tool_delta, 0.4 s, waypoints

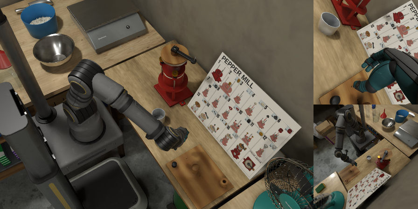R 84 1076 588, 2 100 -4, 56 2 83, 34, tips 13 16 104, 18 63 105, 4 62 105. Base. Camera 1183, 0 81 58, 100 0 0

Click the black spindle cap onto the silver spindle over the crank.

R478453561497505498501t500500500i500500500m500500500 B500500500
